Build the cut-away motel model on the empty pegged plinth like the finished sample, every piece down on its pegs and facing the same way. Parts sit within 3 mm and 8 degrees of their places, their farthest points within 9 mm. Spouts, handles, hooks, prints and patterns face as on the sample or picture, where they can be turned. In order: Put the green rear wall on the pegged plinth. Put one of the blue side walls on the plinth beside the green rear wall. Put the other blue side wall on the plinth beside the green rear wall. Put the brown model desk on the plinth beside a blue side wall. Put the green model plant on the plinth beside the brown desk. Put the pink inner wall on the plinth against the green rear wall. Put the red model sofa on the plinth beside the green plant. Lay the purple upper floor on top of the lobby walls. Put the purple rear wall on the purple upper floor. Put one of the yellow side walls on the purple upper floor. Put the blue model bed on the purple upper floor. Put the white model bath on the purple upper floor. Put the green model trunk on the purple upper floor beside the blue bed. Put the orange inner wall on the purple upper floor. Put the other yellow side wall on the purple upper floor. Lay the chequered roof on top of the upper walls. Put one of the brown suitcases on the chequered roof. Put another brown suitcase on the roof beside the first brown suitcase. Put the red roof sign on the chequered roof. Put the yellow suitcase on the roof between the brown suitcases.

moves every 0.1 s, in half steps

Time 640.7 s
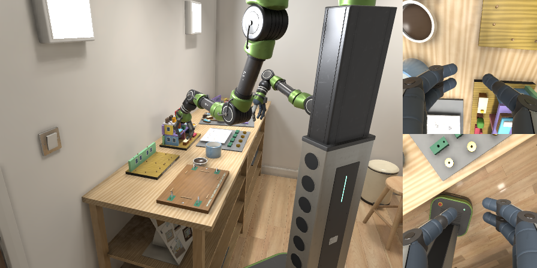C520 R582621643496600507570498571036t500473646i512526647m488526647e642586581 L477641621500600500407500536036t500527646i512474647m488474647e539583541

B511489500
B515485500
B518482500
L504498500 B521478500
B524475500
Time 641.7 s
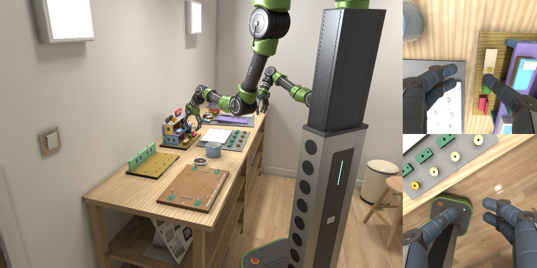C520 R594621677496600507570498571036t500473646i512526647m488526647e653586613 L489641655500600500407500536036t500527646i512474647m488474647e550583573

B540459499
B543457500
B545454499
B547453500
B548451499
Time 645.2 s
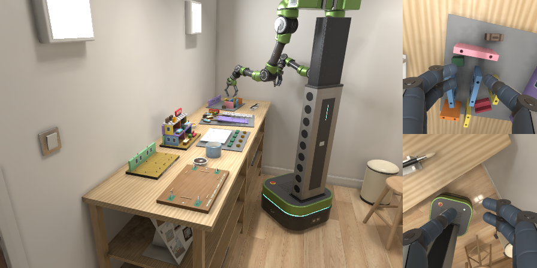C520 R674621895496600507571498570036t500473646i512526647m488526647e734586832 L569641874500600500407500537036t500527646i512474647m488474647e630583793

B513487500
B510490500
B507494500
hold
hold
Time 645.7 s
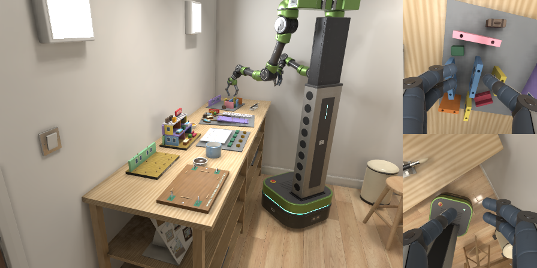C520 R676622902496600506571498570036t500473646i512526647m488526647e736586839 L571641881500600500407500537036t500527646i512474647m488474647e632583799

hold
hold
hold
hold
L514500508500496500500
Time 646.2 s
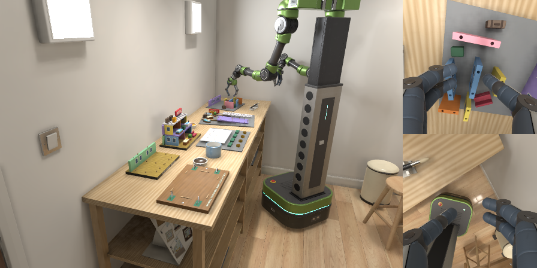C520 R676621901496600507571498570036t500473646i512526647m488526647e736586839 L571641880500600500407500537036t500527646i512474647m488474647e631583800

L528500516500492500500
L550502527500488500500
L562504534500486500500
L565518535500486500500
L561530531500486500500
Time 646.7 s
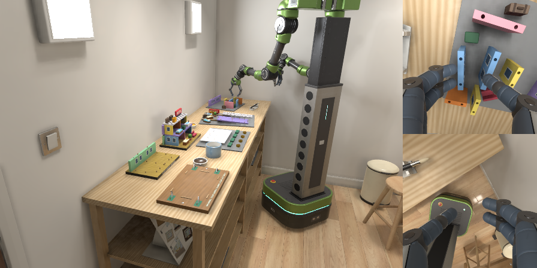C520 R676621901496600507571498570036t500473646i512526647m488526647e736586839 L581643887500600500404500529036t500527646i512474647m488474647e634582802

L541540521500490500500
L522538509
L508526501
hold
L501502498
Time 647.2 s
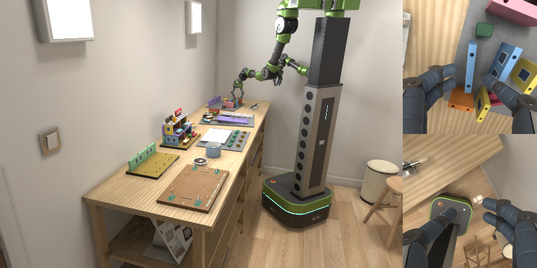C520 R676621901496600507571498570036t500473646i512526647m488526647e736586839 L585649889500600500403500525036t500527646i512474647m488474647e635582805

hold
hold
hold
L501508498t500494500i500506500m500506500
L500518496
L500530496t500494500i500506500m500506500
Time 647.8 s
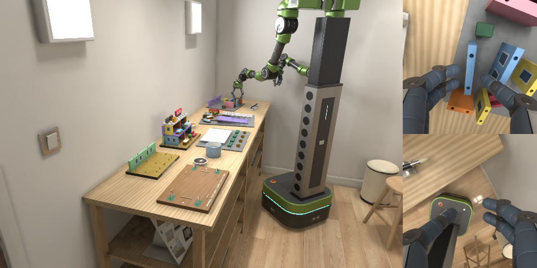C520 R676621901496600507571498570036t500473646i512526647m488526647e736586839 L585651889500600500403500526026t500522646i512479647m488478647e635582805

L500536496t500494500i500506500m500506500
L501530498502500501500t500494500i500506500m500506500
L501522498t500494500i500506500m500506500
Lt500494500i500506500m500506500
Lt500495500i500506500m500506500
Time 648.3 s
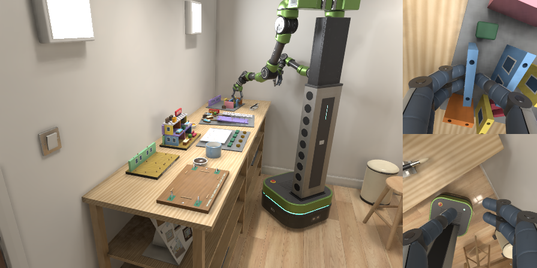C520 R676621901496600507571498570036t500473646i512526647m488526647e736586839 L585656888500600500403500525010t500514646i512487647m488486647e634581806

Lt500493497i500506498m500506498
Lt500486493i500511495m500510495
Lt500485492i500511494m500511494
Lt500487494i500510495m500510495
R503498499500504500500 L501488498t500486493i500513494m500513495
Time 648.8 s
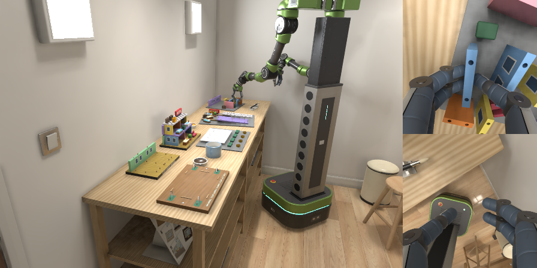C520 R676621901496600507571498570036t500473646i512526647m488526647e736586839 L585656888500600500403500526006t500511644i512488646m488487646e634581806

R506498500500510500500 L501468498t500482491i500516493m500516493
R510498502497520501500 L499438497500498500500t500480490i500518492m500517492
R515498506497530501500 L493410495500494500500m500518492
R517498511497538501500 L486392488500484500500
R517498516497542501500 L473390480500472500500
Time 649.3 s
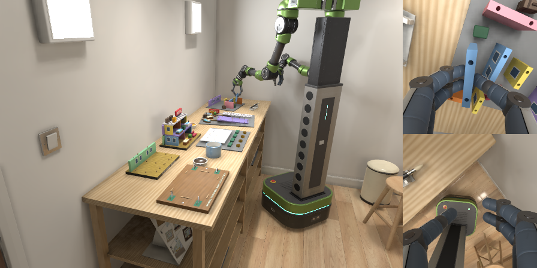C520 R678621903497600506583499556036t500473646i512526647m488526647e737586837 L583641888500600501402500520006t500511644i512488646m488488646e635582804

R517498516497544501500 L463404474500462500500
R517500516497546501500 L456428471498456499500
R519500517497546501500 L454452470498452499500
R518500518497546501500 L452470469498452499500
R518498518497546501500 L454484470500452500500
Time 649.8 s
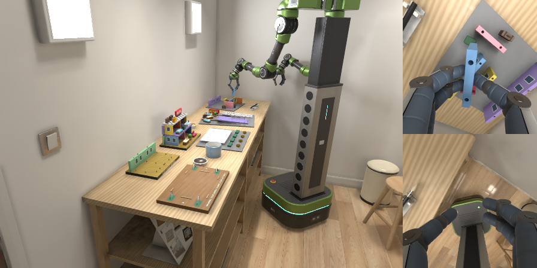C520 R682621907498600504597501526036t500473646i512526647m488526647e739587835 L574629882500600500401500488006t500511644i512488646m488488646e631580806

R519498517497546501500 L455492468500452500500
R520498515497546501500 L455496468500452500500
R520498515497546501500 L454498466500452500500
R519498517498546499500 L454498466497452501500
R519498517498546499500 L454498466497452501500
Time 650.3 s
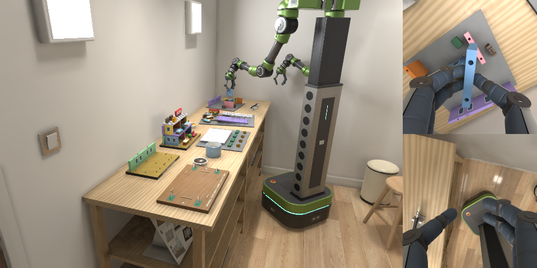C520 R686621911498600502600502492036t500473646i512526647m488526647e741588833 L564628875500600500411500454006t500511644i512488646m488488646e625578809

R519502517498546499500 L457498467497454501500
R519504517498546499500 L458498470500456500500
R519510517498546499500 L466498473500464500500
R519518517500548500500 L474498479500470500500
R519536517500548500500 L485498485500480500500
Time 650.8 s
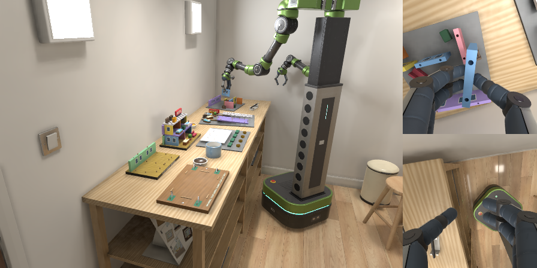C520 R690624915499600501591501458036t500473646i512526647m488526647e742588831 L556628870500600500428500431006t500511644i512488646m488488646e620575812

R520560515498546499500
R518582514498540499500
R515598511498530499500 L501498498
R510596506501520498500
R506580500
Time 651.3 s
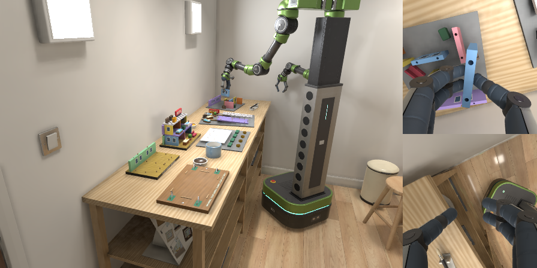C520 R692641917500600499578499438036t500473646i512526647m488526647e744588829 L555628869500600500430500429006t500511644i512488646m488488646e619575812

R503554499
hold
hold
R503500499
hold
hold
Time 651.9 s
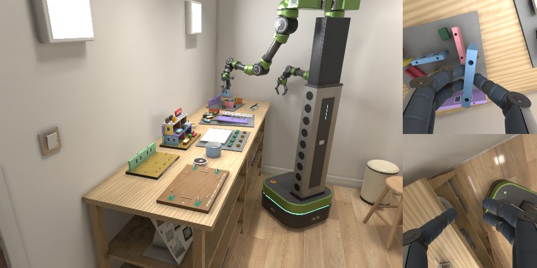C520 R693647917500600500578500437036t500473646i512526647m488526647e744588828 L555628869500600500430500429006t500511644i512488646m488488646e619575812

B500501503
B499505510
B497510522
B496515534
B495520546
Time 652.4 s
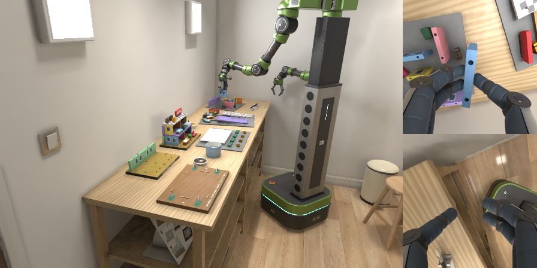C520 R680647913500600500582500443036t500473646i512526647m488526647e738588828 L546628856500600500435500424006t500511644i512488646m488488646e614575805

B494525555
B492529564
B491532571
B490534577
R502498496 Lt500482491i500519491 B490535581
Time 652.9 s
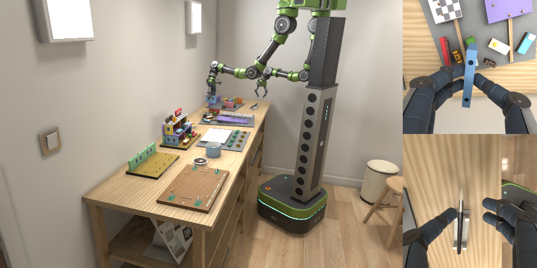C520 R640647894500600500592500462036t500473646i512526647m488526647e714588823 L522628809500600500453500412006t500511644i512488646m488488646e599575772

B489536583
B489536583
B489536582
L503496499 B490534579
B491532573
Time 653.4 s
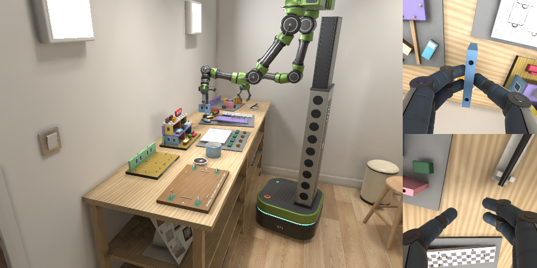C520 R592647852501600500600499493036t500473646i512526647m488526647e688588809 L507628734500600500483501401006t500511644i512488646m488488646e592575727

B492529566
B493525557
B494521548
B496516537
B497511526
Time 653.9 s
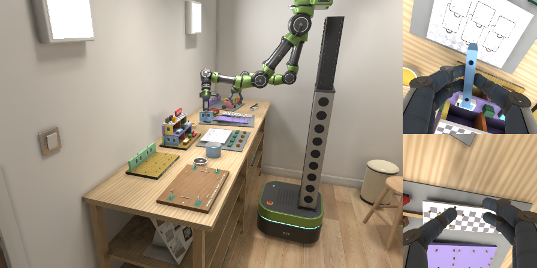C520 R572646822500600501599499511036t500473646i512526647m488526647e672588797 L509628691500600501500501400006t500511644i512488646m488488646e594575697

B499506514
hold
hold
hold
hold
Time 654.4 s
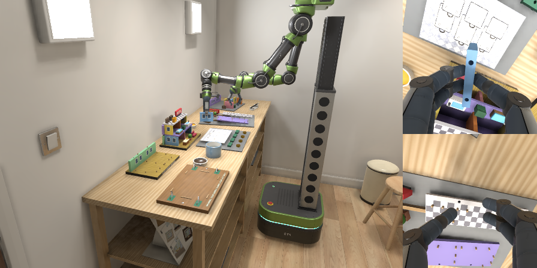C520 R571647821500600500599500512036t500473646i512526647m488526647e670588795 L509628688500600500502500400006t500511644i512488646m488488646e595574694

hold
R503496499
R503486514500504500500
R502476533500510500500
R499472566500518500500
